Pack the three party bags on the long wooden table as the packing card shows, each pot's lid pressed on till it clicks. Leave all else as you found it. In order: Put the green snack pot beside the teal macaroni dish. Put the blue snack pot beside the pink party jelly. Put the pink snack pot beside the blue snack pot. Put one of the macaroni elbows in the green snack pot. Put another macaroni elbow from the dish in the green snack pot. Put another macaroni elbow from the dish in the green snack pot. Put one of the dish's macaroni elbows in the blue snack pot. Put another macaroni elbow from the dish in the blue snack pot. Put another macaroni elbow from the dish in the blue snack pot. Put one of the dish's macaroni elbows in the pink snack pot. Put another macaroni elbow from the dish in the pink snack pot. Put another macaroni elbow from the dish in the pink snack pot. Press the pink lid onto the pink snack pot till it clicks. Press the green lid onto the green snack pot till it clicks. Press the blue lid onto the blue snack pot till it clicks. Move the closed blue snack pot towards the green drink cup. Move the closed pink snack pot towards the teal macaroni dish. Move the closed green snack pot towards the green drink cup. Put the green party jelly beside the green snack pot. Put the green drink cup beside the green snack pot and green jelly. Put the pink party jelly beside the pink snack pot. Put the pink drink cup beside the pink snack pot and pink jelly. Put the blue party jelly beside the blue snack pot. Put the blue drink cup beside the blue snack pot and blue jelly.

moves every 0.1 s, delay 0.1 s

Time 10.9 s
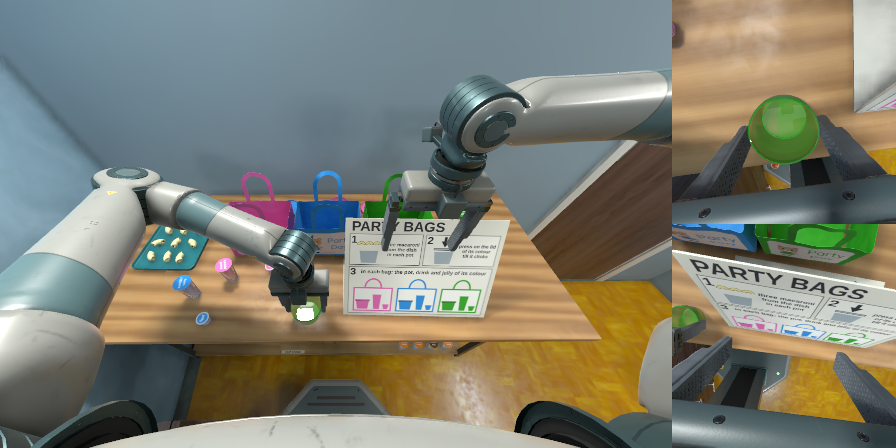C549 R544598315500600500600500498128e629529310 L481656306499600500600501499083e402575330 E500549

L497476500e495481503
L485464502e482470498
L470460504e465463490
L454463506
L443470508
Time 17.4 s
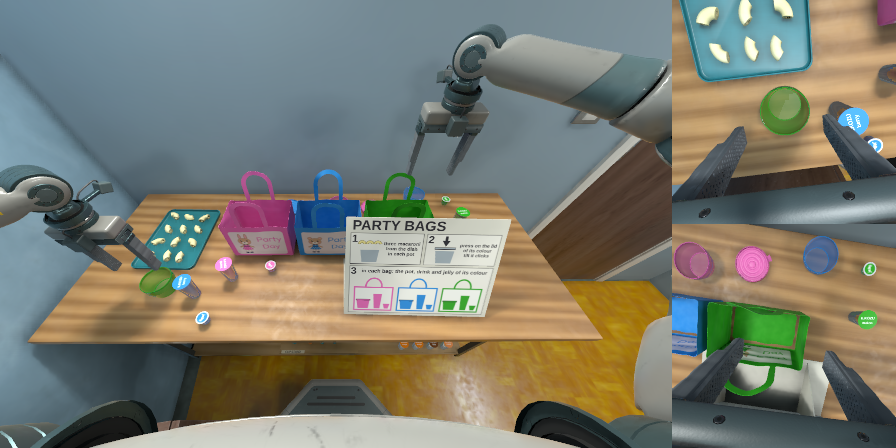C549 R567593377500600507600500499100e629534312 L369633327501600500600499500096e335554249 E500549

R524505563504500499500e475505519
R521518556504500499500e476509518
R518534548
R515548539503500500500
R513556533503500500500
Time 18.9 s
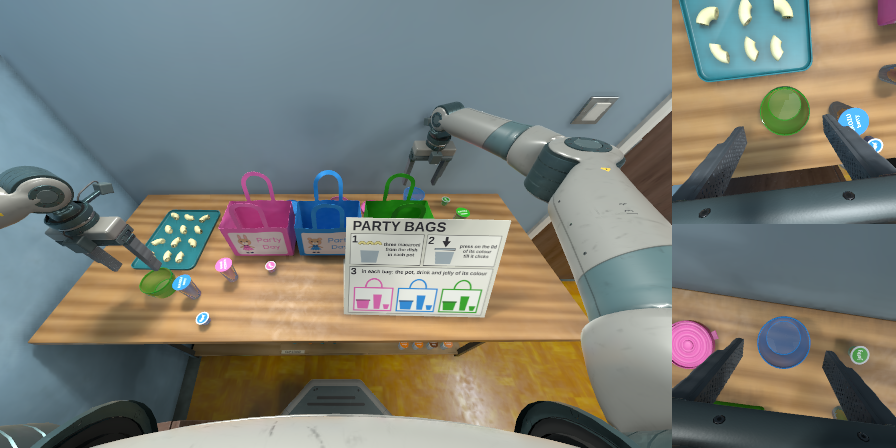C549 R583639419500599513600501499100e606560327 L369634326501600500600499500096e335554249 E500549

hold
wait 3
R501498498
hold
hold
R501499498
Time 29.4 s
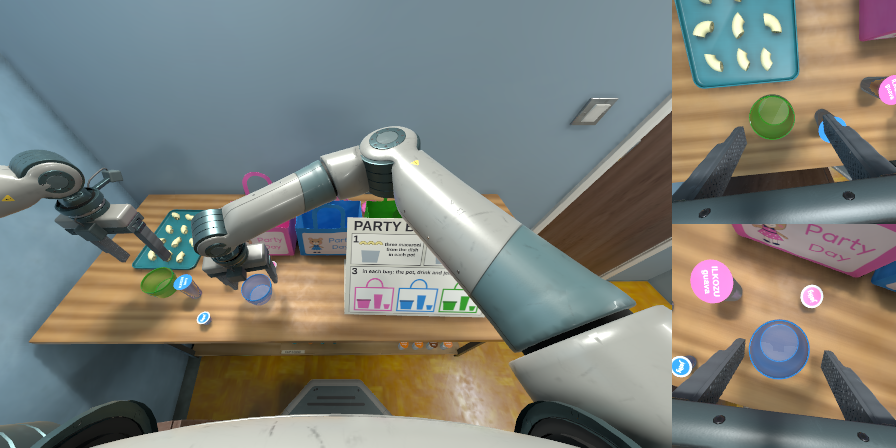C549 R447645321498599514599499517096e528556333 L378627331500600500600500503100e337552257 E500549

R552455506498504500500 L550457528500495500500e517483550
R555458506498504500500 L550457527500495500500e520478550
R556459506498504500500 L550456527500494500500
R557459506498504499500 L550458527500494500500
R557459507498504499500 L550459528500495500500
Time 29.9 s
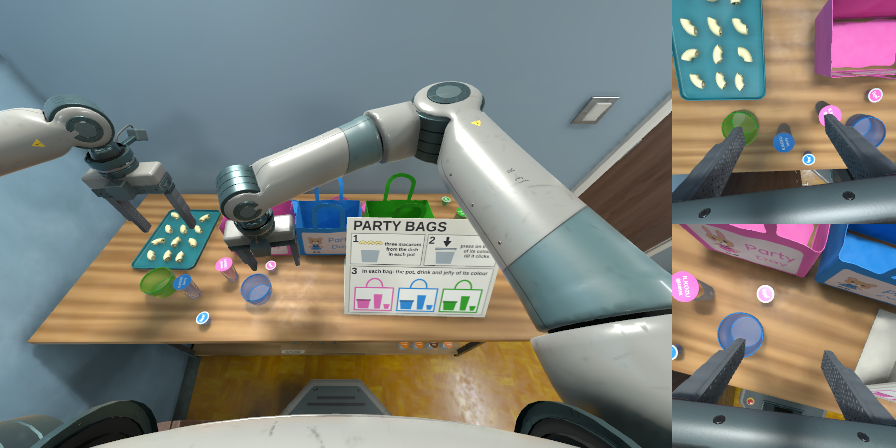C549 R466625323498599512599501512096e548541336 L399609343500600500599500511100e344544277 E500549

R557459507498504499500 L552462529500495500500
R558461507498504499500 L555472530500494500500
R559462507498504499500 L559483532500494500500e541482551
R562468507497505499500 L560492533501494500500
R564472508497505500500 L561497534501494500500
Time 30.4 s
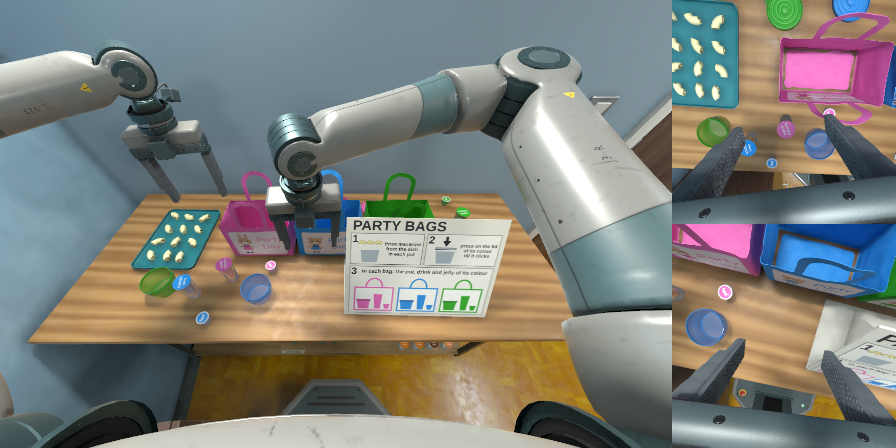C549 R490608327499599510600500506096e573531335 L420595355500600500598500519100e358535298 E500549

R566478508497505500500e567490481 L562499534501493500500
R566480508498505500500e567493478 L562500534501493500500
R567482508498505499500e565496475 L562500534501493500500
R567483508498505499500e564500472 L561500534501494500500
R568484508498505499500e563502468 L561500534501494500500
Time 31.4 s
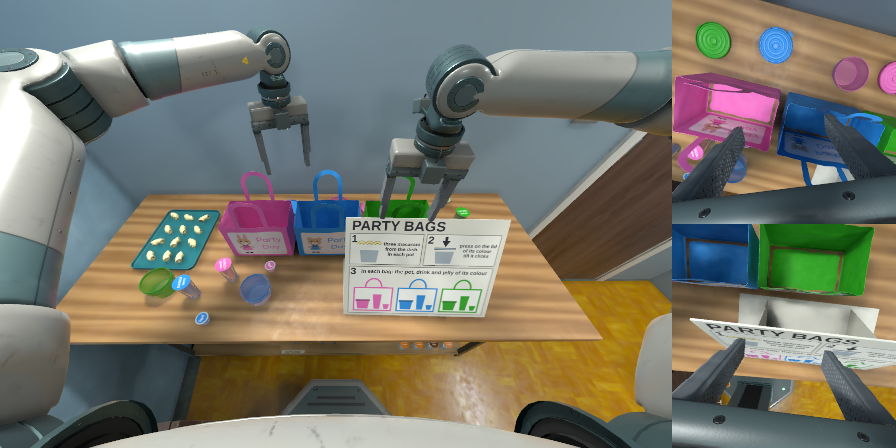C549 R544594334499600504600501492096e627528310 L471595384499600499593501538100e405531331 E500549

R567499508498505499500 L560500535501493500500
R564500508498505499500 L559500534502493500500
R551504506e527510470 L556505532502494500500
R535508504499502500500 L551511530502495500500
R519507502 L537528522501496500500
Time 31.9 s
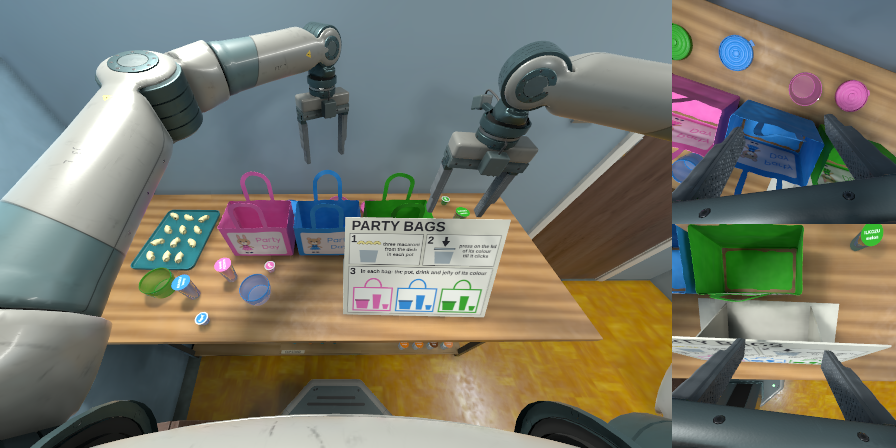C549 R571594337499600501599501485096e644535293 L497596399499600499589501546100e437533337 E500549

R507504501500501499500 L520546513
L506561505
L499566501
L498558499
L499546498
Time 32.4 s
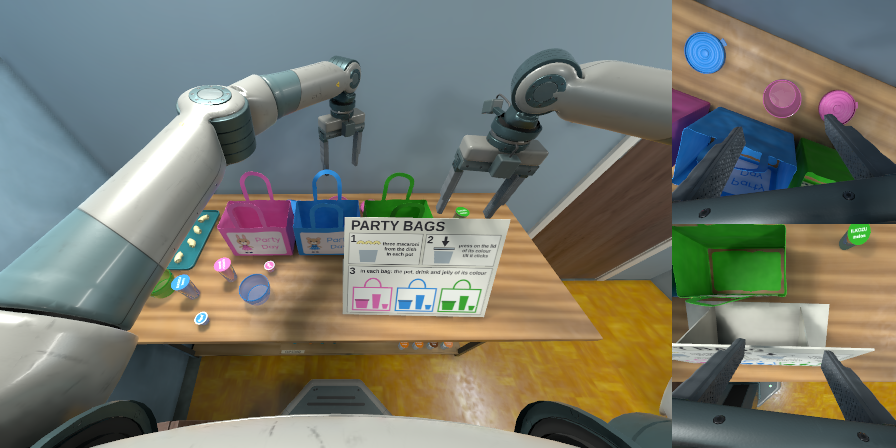C549 R576596338500600500599500484096e647536291 L507615405499600499587501550100e453545338 E500549

L500529498
R500499498
hold
hold
hold
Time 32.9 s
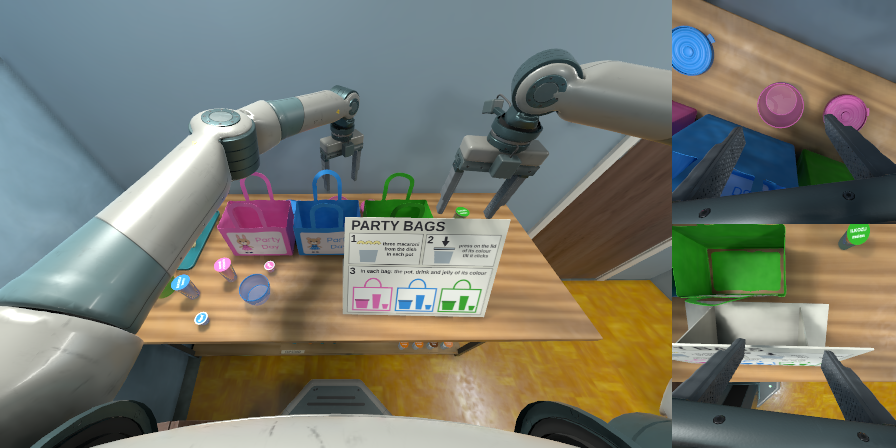C549 R576596338500600500599500484096e647536290 L507627405499600500587501549100e453552338 E500549

hold
hold
hold
R498499499 L497499498
R497499499 L496499497
hold
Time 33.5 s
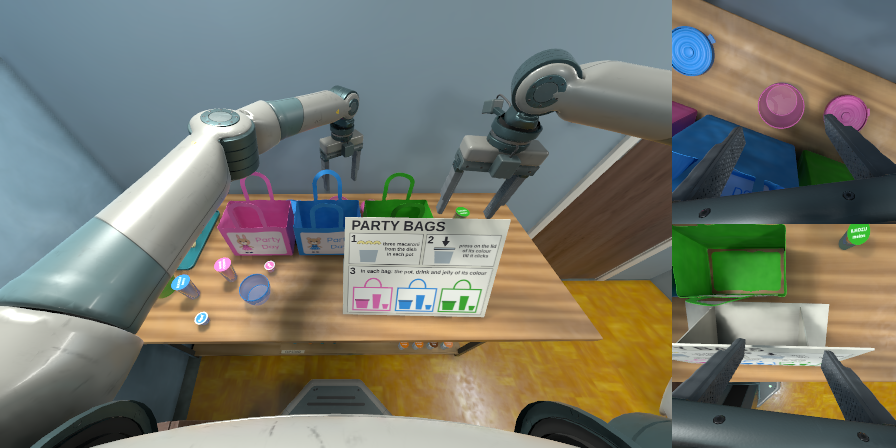C549 R576596338500600500599500484096e647536291 L506627405499600500587501549100e452552339 E500549

hold
hold
hold
L497507500
L495517502501500499500
L495532501
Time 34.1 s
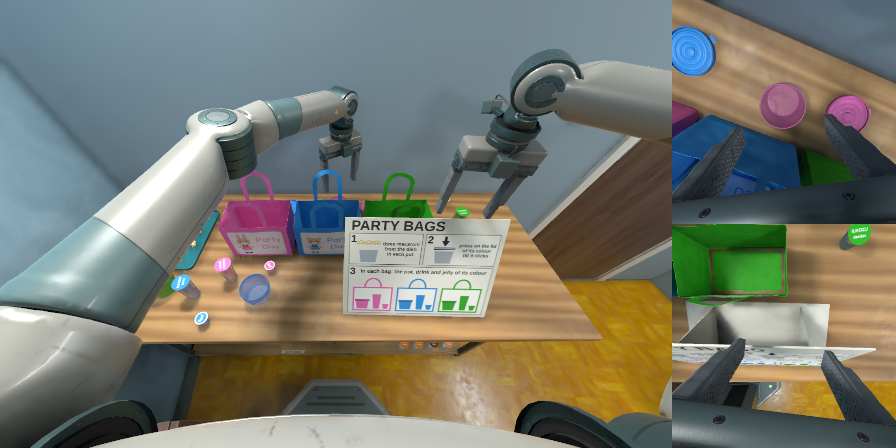C549 R576596338500600500599500484096e647536291 L506628405499600500587501549100e452553339 E500549

L496542500
L498547499
L499546498
L499538498500500500500
L499529498
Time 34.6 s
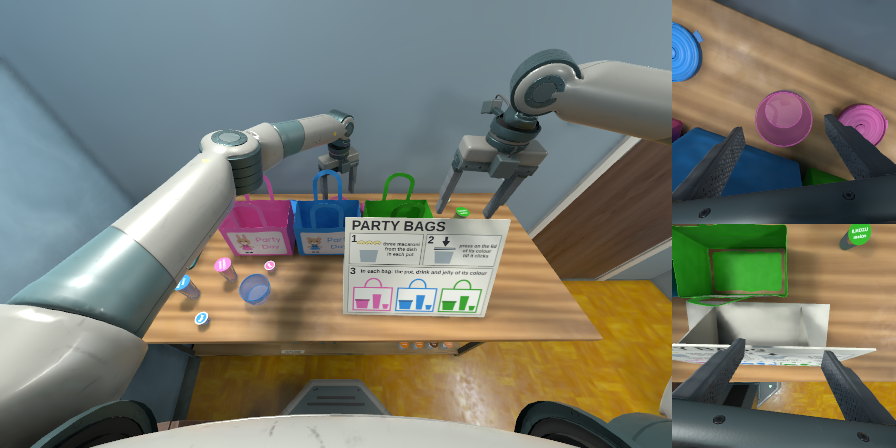C549 R576596338500600500599500484096e647536291 L505645405500600500587500549100e454563338 E500549

L499522498
L499517498
L499511498
hold
hold
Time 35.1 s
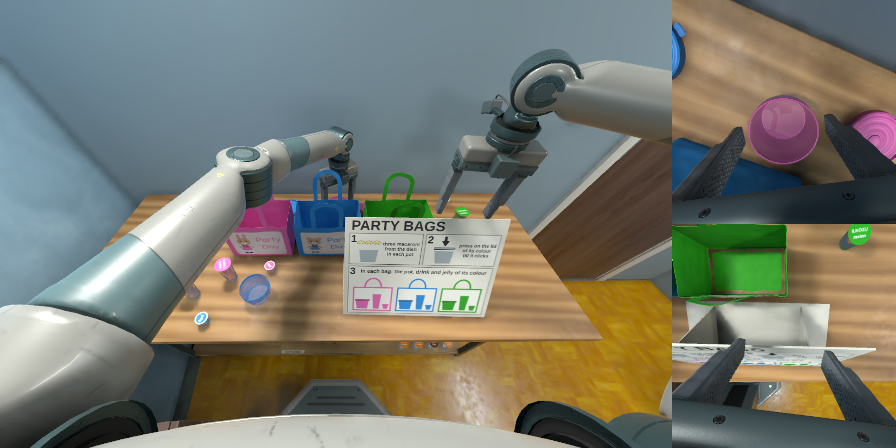C549 R576596338500600500599500484096e647536291 L505655405500600500587500550100e457569337 E500549

L498499498500500500479
hold
hold
L499499498
L499497498
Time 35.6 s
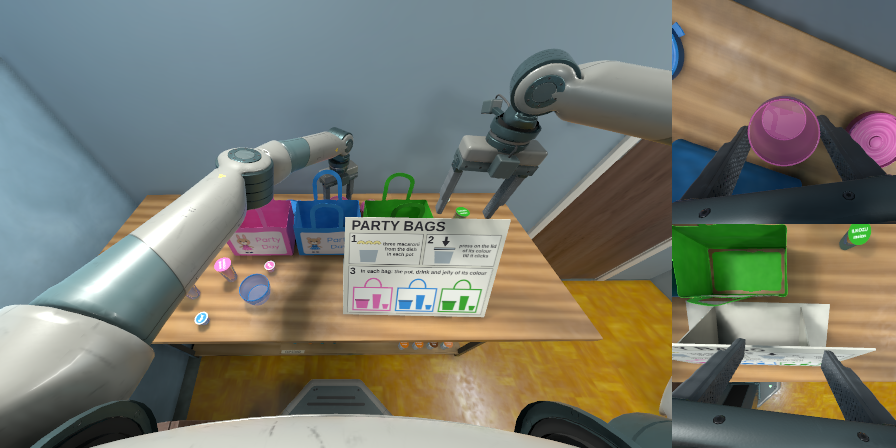C549 R576596338500600500599500484096e647536291 L505655406500600500587500549082e457569337 E500549

L499487498501500500496
L499473498
L498454498
L499440498
L498431498
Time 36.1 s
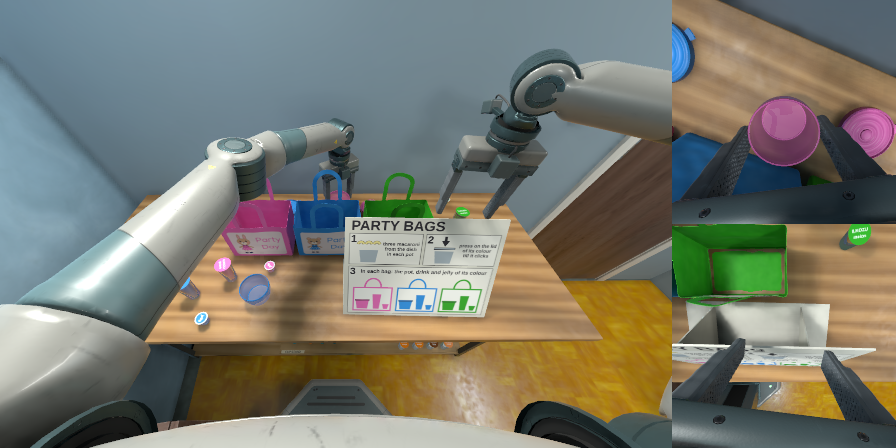C549 R576596338500600500599500484096e647536291 L505646406500600501587500549082e454565338 E500549

L499428498
L499428498499500500500
L499428498
L499428498
L498428498
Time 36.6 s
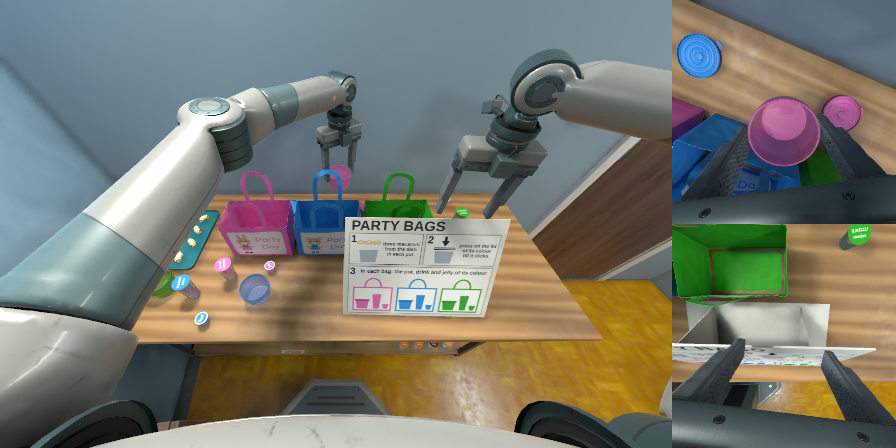C549 R576596338500600500599500484096e647536291 L505616406500600501587500550082e451548339 E500549

L499427497
L497430495
L493442485500502500500e494465494
L486457473500505500500
L478476460500508500500
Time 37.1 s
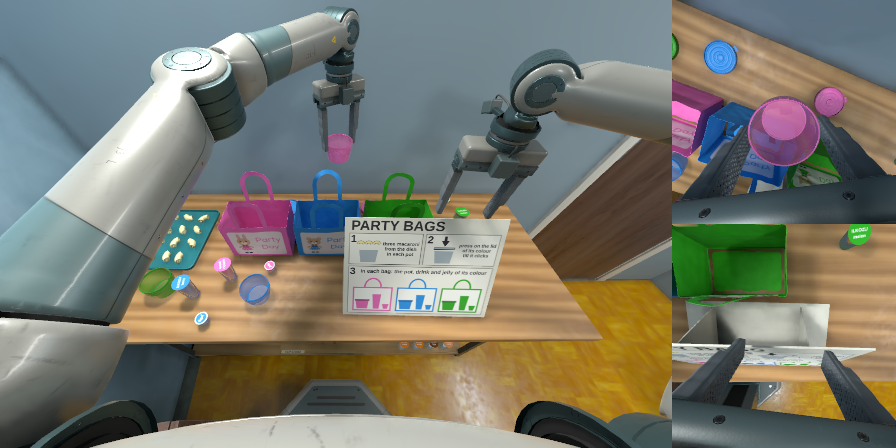C549 R576596338500600500599500484096e646536291 L504589404500600501587500548082e452532337 E500549

L473489451499510499500
L471498443499511499500
L470500438498512500500
L469500435498512500500
L467499434498513500500
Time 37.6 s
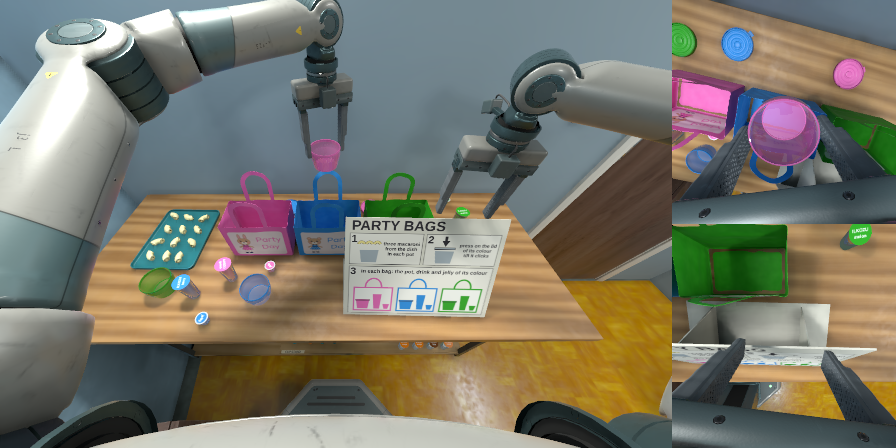C549 R576596338500600500599500484096e647536291 L494584383500600502594499535082e426525334 E500549

L466500433499513500500
L466500433499513500500
L467503434498513500500e453500482
L467506434498513500500
L470516439498512500500
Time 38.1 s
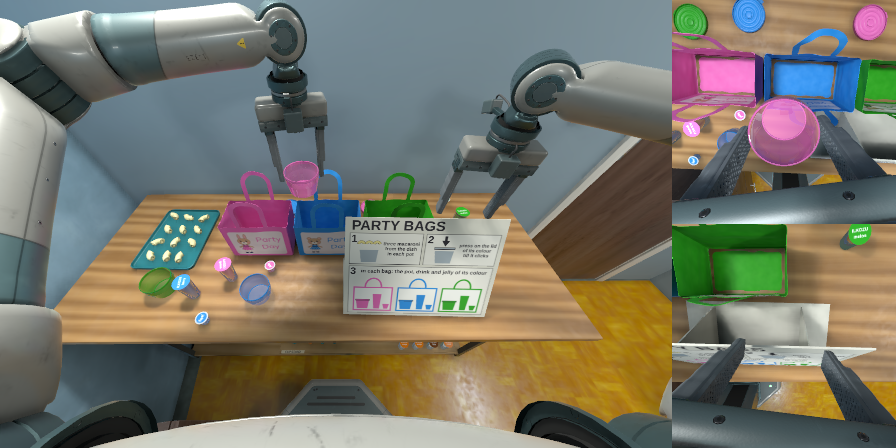C549 R576596338500600500599500484096e647536291 L480585356500600501599499517082e402524328 E500549

L474530447499510500500
L480546459499508500500
L486559472499505500500e482533498
L491566481499503500500
L493569486499503500500
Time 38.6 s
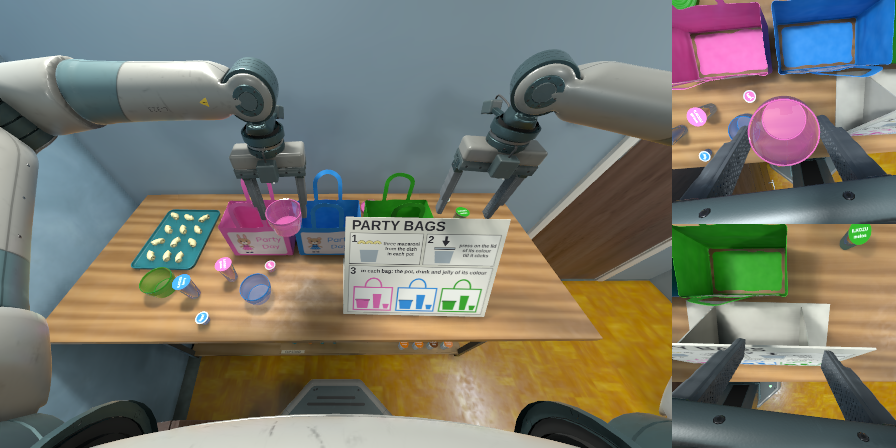C549 R576596338500600500599500484096e647536291 L471601339500600501600500505082e388531323 E500549

L494570487
L494569487500502500500
Re499502502 L494569487501502499500e496542501
L494568487501502499500
L495561489500502500500
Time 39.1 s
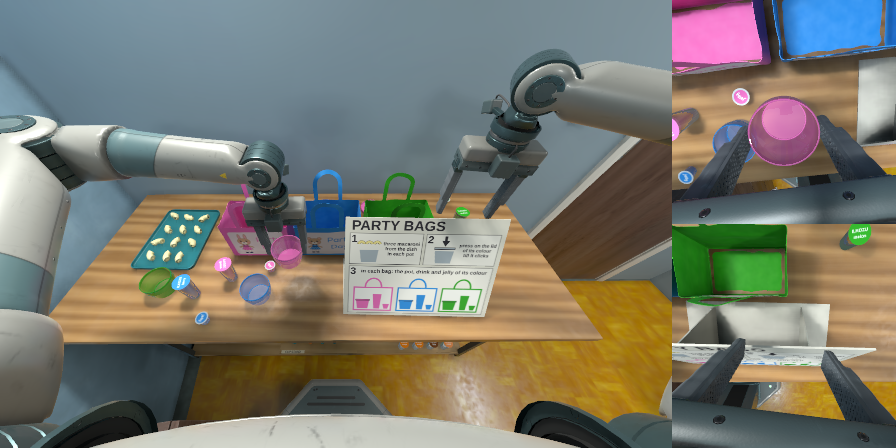C549 R576596338500600500599500484096e647536291 L469631334500600500600500501082e385549324 E500549

L496550492500502500500
L498533495
L499517497
hold
hold
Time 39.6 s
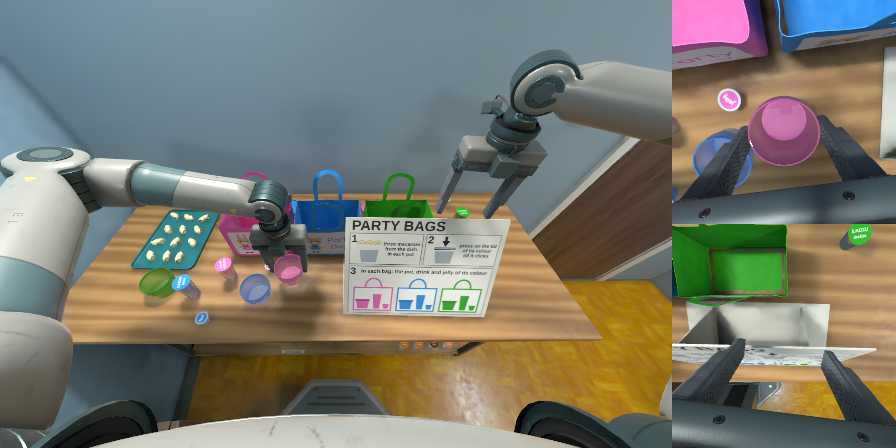C549 R576596338500600500599500484096e647536291 L468648332500600500600500499082e385561324 E500549

hold
hold
hold
L500499500
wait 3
L499505500
L499511500
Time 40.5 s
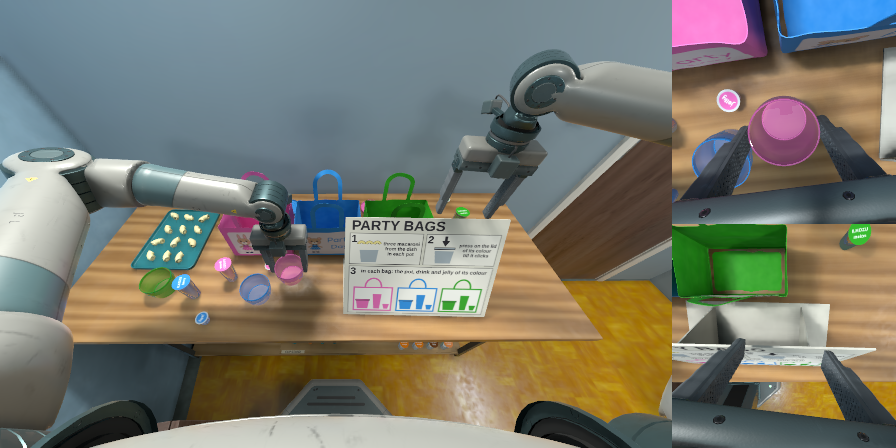C549 R576596338500600500599500484096e647536291 L468648332500600500600500499082e385561324 E500549

L499515499
L499515499
L499514499
L499512499500500500514
L499508499
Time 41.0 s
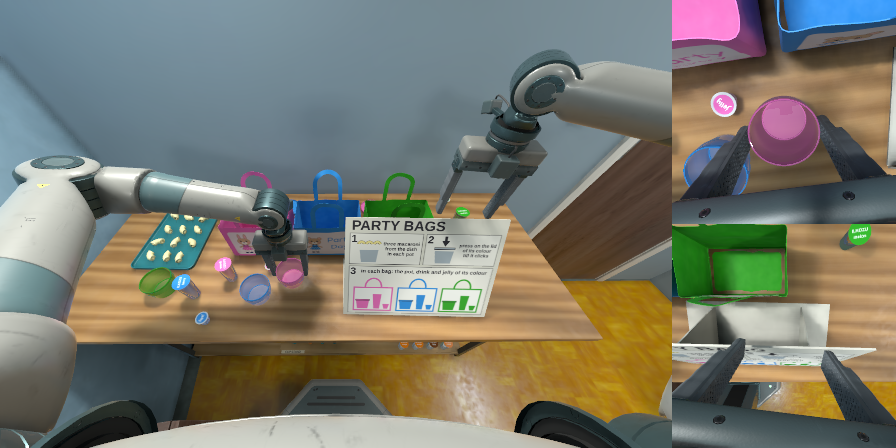C549 R576596338500600500599500484096e647536291 L468654332500600500600500499082e386565324 E500549

hold
L500501499
hold
hold
hold
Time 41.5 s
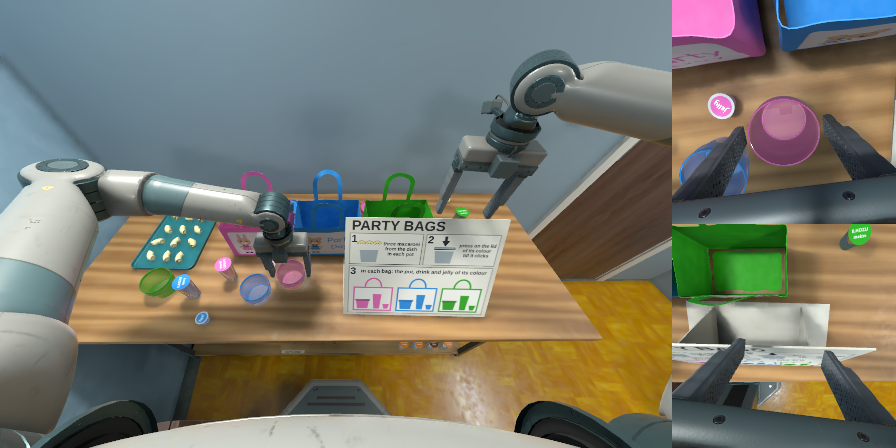C549 R576596338500600500599500484096e647536291 L468655332500600500600500499096e386566324 E500549

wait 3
L499488499
L499474499
L495456501501499500500e494470499
L490445502500498500500
L480440506500495500500
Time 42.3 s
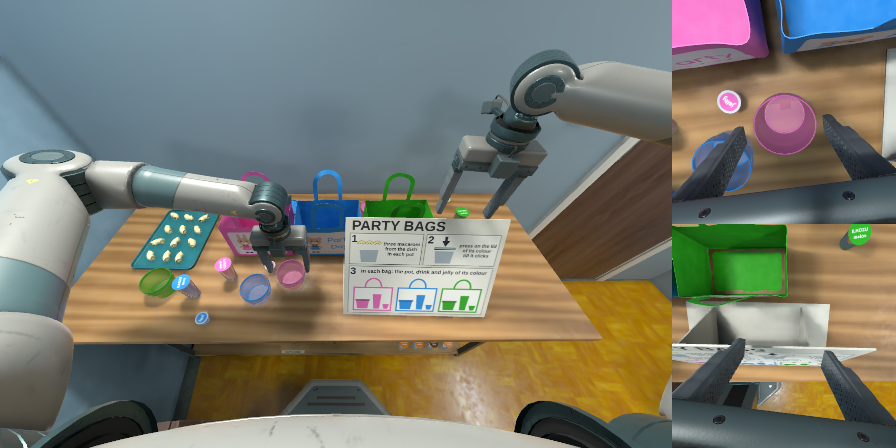C549 R576596338500600500599500484096e647536291 L467646332500600500600500500096e385562323 E500549

L472440509500493500460
L467440511500492500460
L466440511500492500460
L467439511499493500480e476467477
L467440511499493501500e478466477
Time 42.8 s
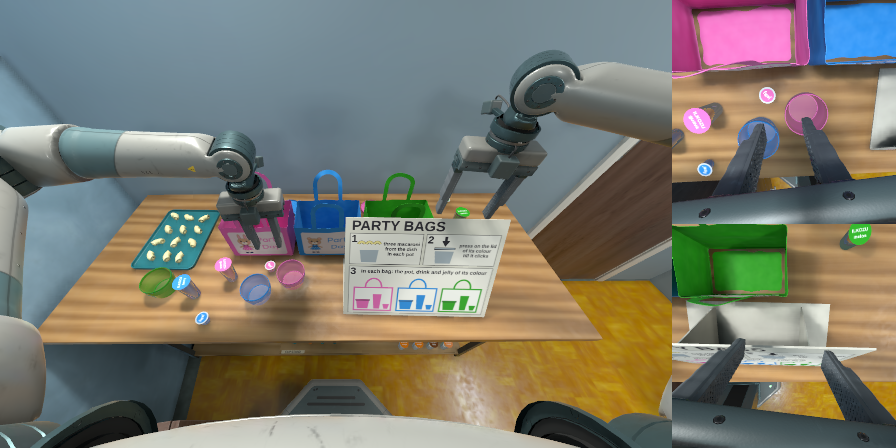C549 R576596338500600500599500484096e647536291 L455621337501600501600499510036e374546316 E500549

L466440511500492501500
L464443512500492501500
L456453515500490500500
L448465518500488500500
L440480520500486500500
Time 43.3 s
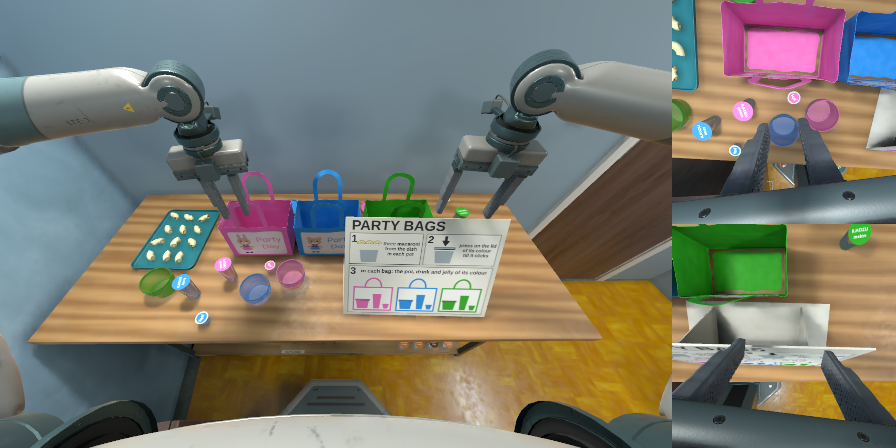C549 R576596338500600500599500484096e647536291 L440598343501600500598499522036e364534306 E500549

L437491522500485501500e477504473
L436503522500485501500e479508475
L439513521500486501500e482510478
L445527518500488501500
L452540516500489501500
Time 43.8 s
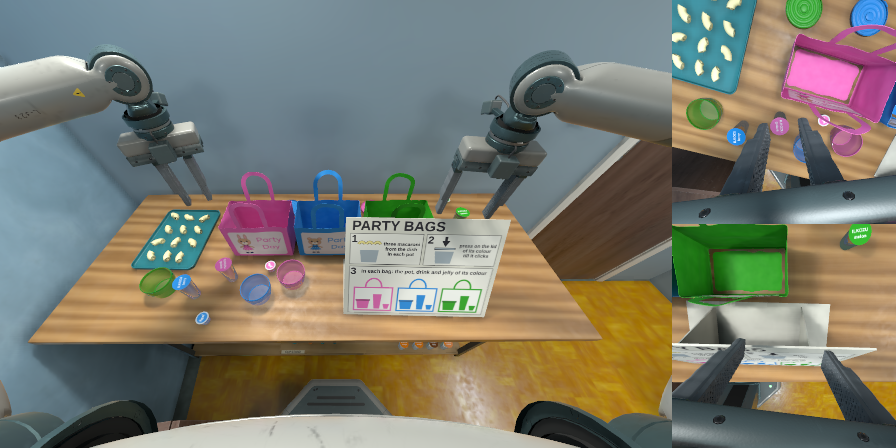C549 R576596338500600501599500484096e647536291 L412599354501600500590499543036e353538292 E500549

L457550515501490501500
R500499499 L459554514501490501500
L460555513501491501500
L460554513501491501500e497519497
L461554513501491501500
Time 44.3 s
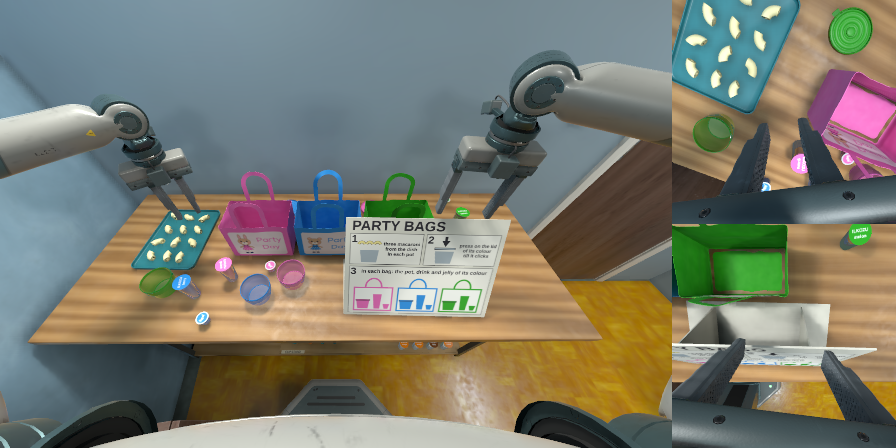C549 R576596338500600500599500484096e647536291 L397619360500600499584500554036e350546289 E500549

L461554513501491501500
L461554513501491500500
L462552513501491500500
L468544511501492500500
L476534508501494501500
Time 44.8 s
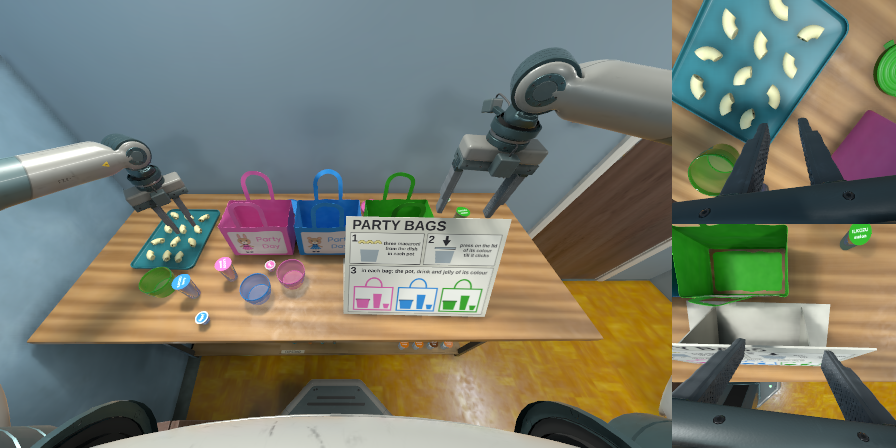C549 R576596338500600501599500484096e647536291 L379643366500600500575500566036e349555288 E500549

L486520504
hold
hold
hold
hold
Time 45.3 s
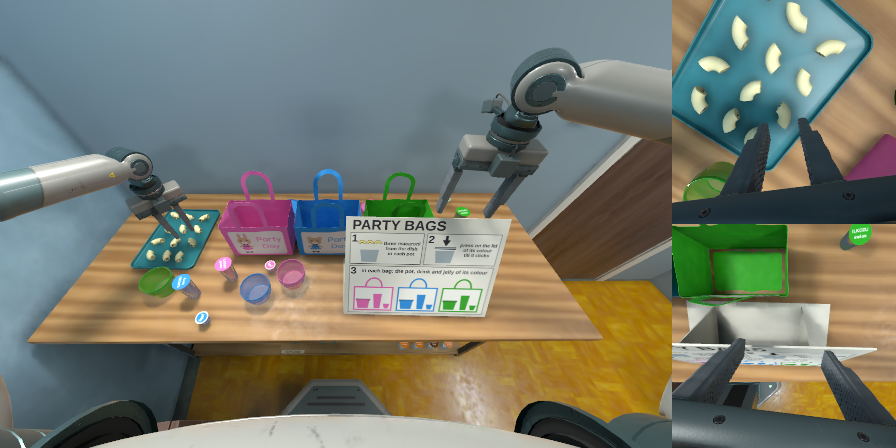C549 R576596338500600500599500484096e647536291 L375648368500600500573500568036e350557289 E500549

hold
hold
L501498500
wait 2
L500503500500497500500
L499508501500494499500
L498519501500493499500
L498528501500494500500
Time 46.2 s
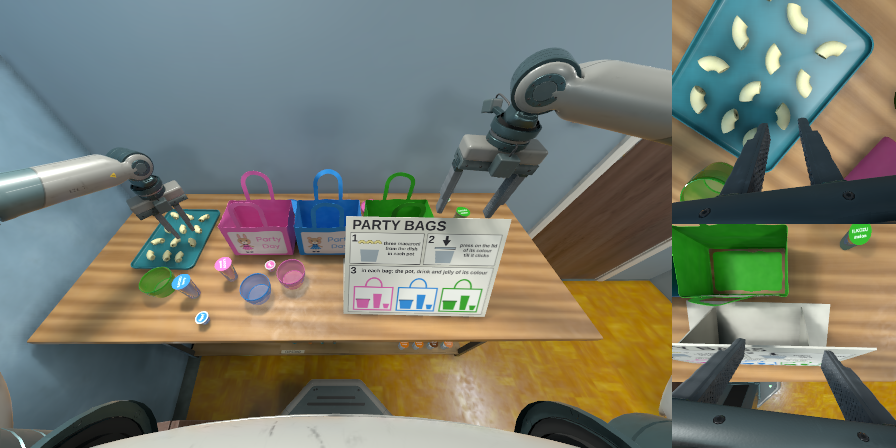C549 R576596338500600500599500484096e647536291 L375649368500600500571500570036e350558290 E500549

L499530500500496500500e507509510
L500526500e507509510
L501520500
L501516499
L500510499
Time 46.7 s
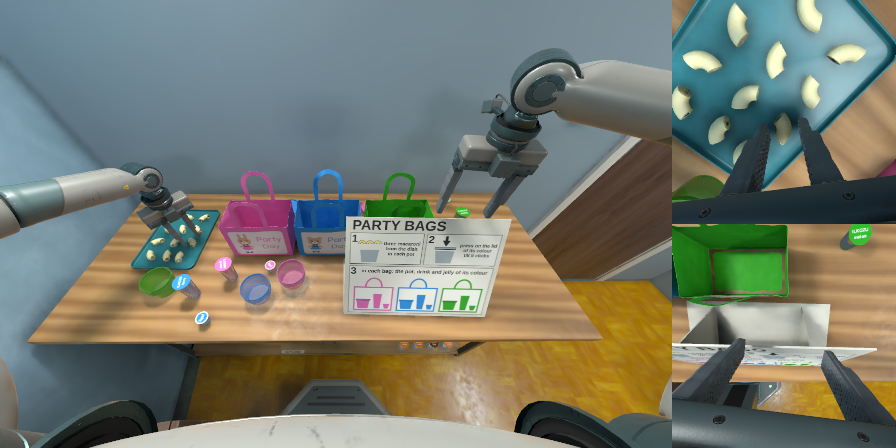C549 R576596338500600500599500484096e647536291 L375660369500600500567500574036e352562292 E500549

L500505498
hold
L501499499500500500481
hold
hold
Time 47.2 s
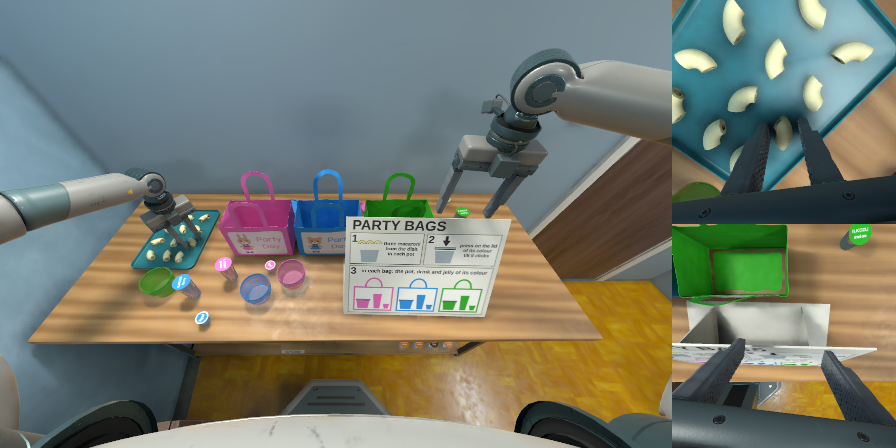C549 R576596338500600500599500484096e647536291 L375663369500600500567500574023e353563293 E500549

hold
L500497499
L500487499500500500496
L500475498
L500459493
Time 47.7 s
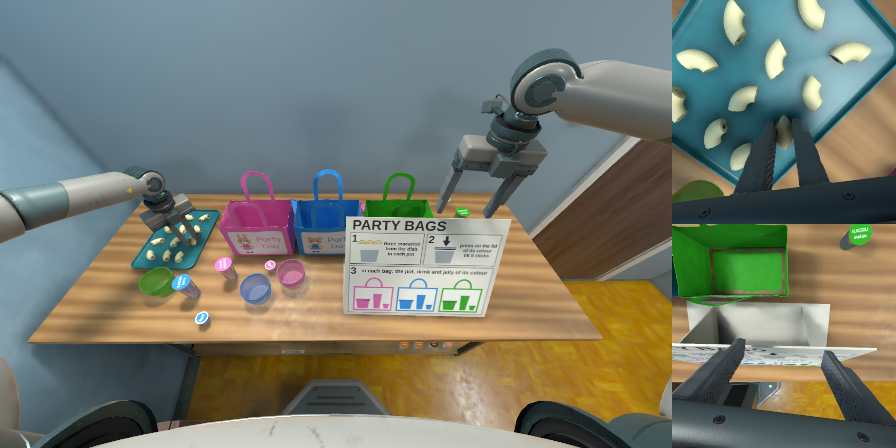C549 R576596338500600500599500484096e647536291 L375661369500600500567500574020e352563292 E500549

L499450484
L497455467
L494467450
L493481437
L493489433
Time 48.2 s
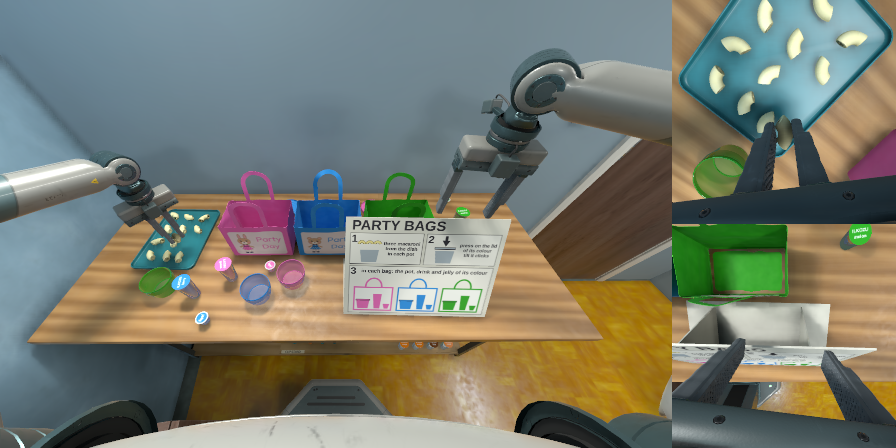C549 R576596338500600500599500484096e647536291 L373645358500600501567500574020e345556282 E500549

L493495431
L493499433
L495501443
L496501455
L498501473
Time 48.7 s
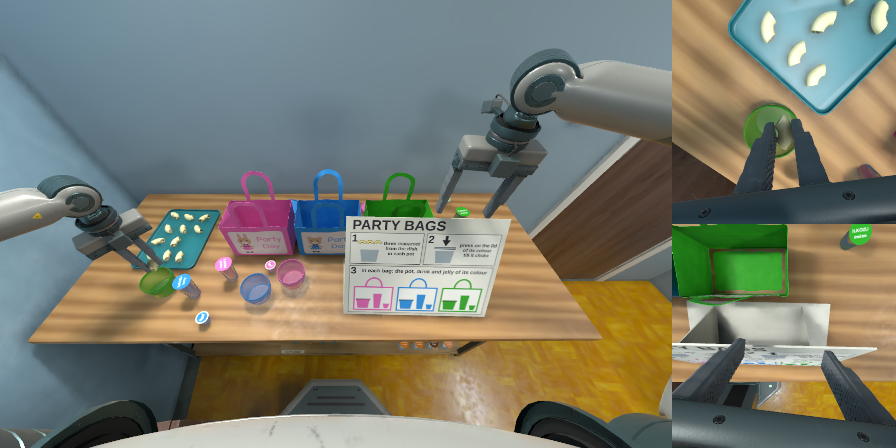C549 R576596338500600500599500484096e647536292 L370643332500600500567500574020e336556257 E500549

hold
hold
hold
hold
hold
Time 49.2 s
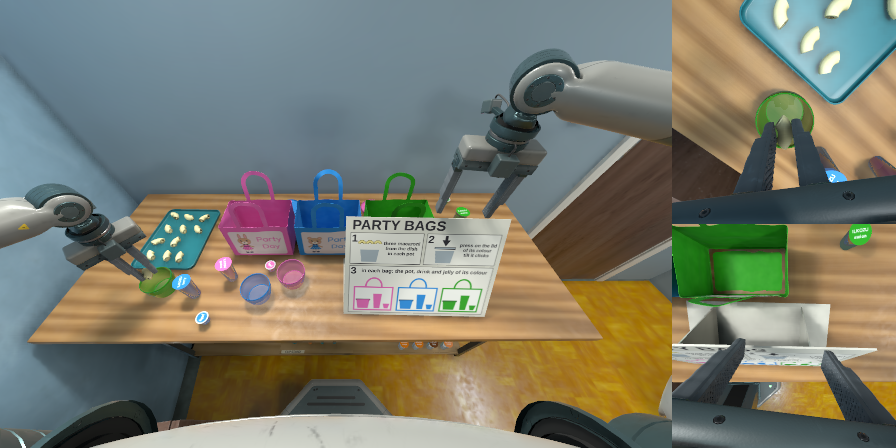C549 R576596338500600500599500484096e647536292 L369644327500600500567500574020e335555251 E500549

L501508498
L501519499
L502532499e501503510
L502539499501500501500e503505514
L501536499e503505514
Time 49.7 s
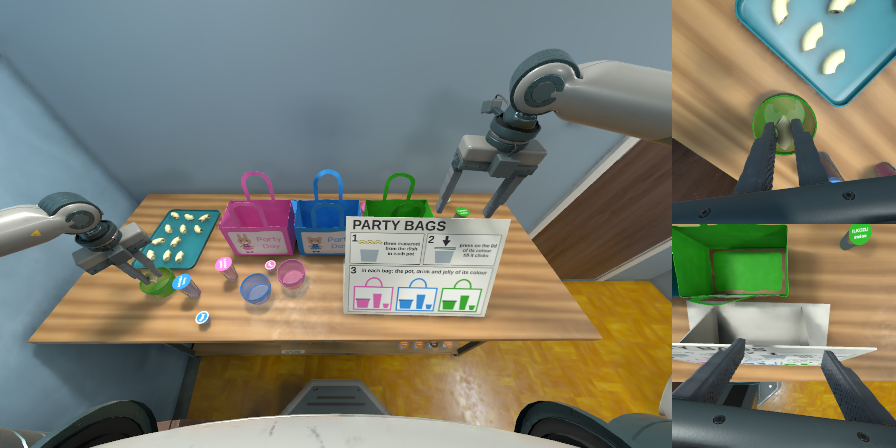C549 R576596338500600501599500484096e647536292 L369651327500600499567500574020e336556253 E500549

L501528499501500500510
L501516499501500500506
hold
hold
hold
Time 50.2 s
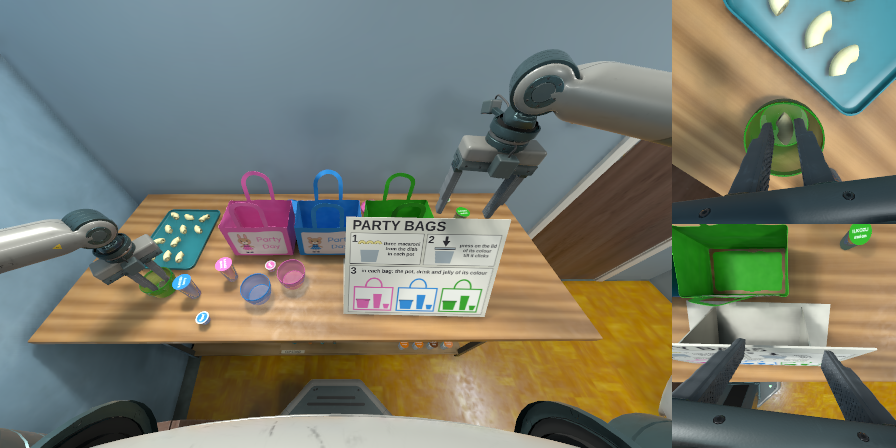C549 R576596338500600500599500484096e647536292 L370661327500600500567500574026e336558256 E500549

hold
L500488499
L500475499
L500457500
L498448502500501500500
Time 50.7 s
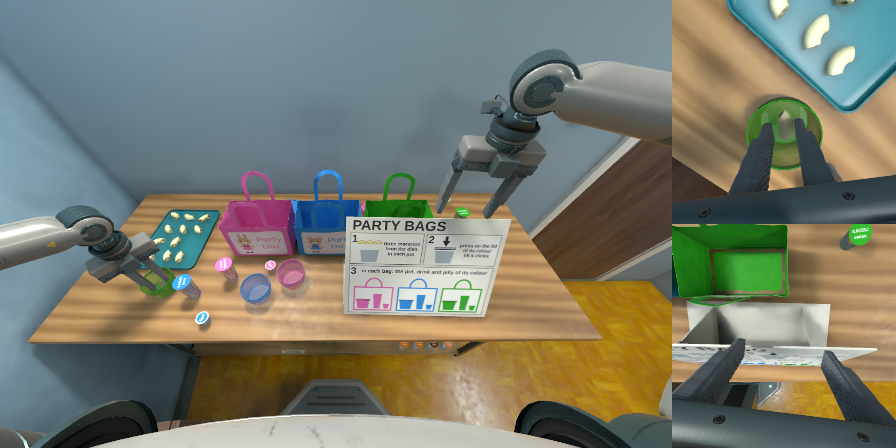C549 R576596338500600500599500484096e647536291 L370656327500600500567500574026e336557255 E500549

L487459515500504500500
L474479528499508500500
L463496541499511500500
L457502547499513500510
L455506548500513500500e510499540
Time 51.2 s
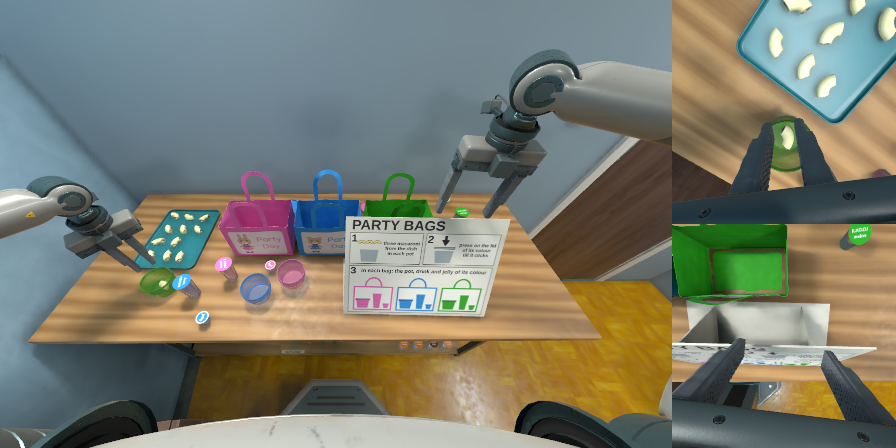C549 R576596338500600501599500484096e647536292 L361645337500600500574500567027e336556257 E500549

L456507546501513501500
L463507539501511501500
L471506530501509501500
L483504518
hold
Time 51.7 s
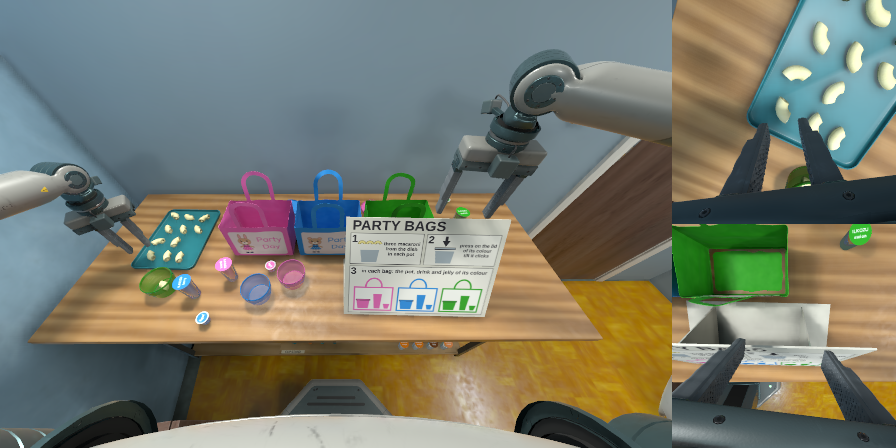C549 R576596338500600501599500484096e647536291 L345648354501600499584499555036e341556271 E500549

hold
hold
L500498499
hold
L501505499
